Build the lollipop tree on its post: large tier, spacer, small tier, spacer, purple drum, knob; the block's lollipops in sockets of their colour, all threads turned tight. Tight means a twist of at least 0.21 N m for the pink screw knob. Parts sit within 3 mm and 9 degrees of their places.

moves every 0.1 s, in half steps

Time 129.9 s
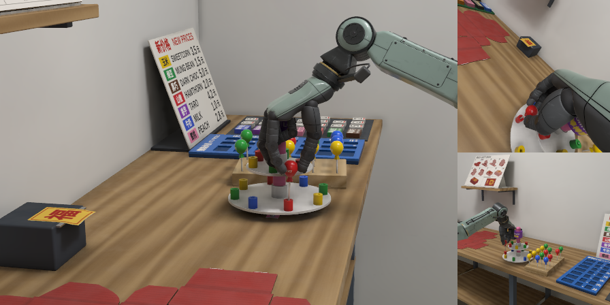C513 R526583597498600494400497494020t520535649i531574650m508575650r487551568e630549566

Rt500507498i500496499
Rt500506499i500497500
Rt500503500i500499500m500498500
R500502500t500501500i499500500m500501500
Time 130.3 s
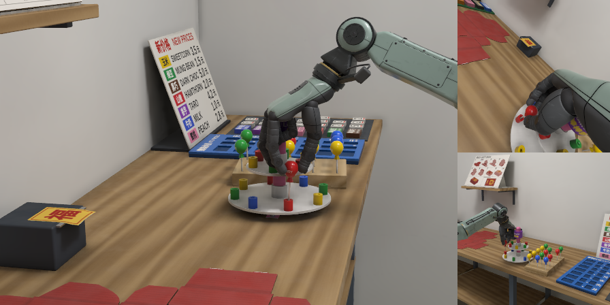C513 R527583597498600494400497494021t520534649i531574650m508574650r487552568e630549566

Rt500500499i499501500
Ri500501500m500501500
R500500500t500499500i500501500m500501500
R500498500t500498500i500502499m500502500
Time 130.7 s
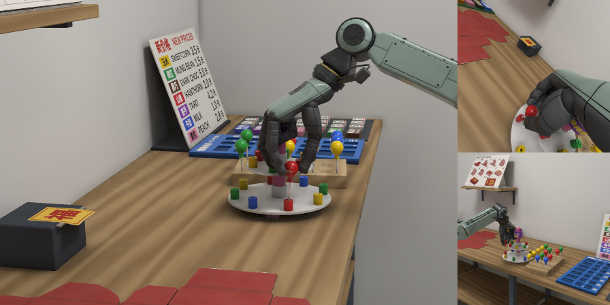C513 R527584597498600494400498494024t519533649i531576650m508576650r487552568e630549566

R500488500t500495500i500507499m500507500r500499501
R500474500t500492500i500510500m500510500r500498506
R500452500500502500500t500490500i500512500m500511500r500497508
R502430502500504500500t500494500r500498508
